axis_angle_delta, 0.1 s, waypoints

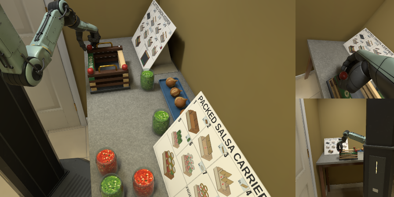R -16 511 137, -1 0 -100, 31 95 0, 34, tips 19 29 149, 31 82 150, 8 83 149, -13 49 73. Base. Camera 674 -304 711, -28 68 -68, 91 40 2

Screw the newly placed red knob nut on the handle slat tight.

position: 0.0 0.0 0.1; rotation: 0.00 0.00 1.00 8.0; gripper: 2.9; thumb: 0.0 0.3 0.0; index: -0.1 -0.3 0.0; middle: -0.1 -0.3 0.1; ring: 0.0 0.0 0.5
base: 0.1 0.0 0.0
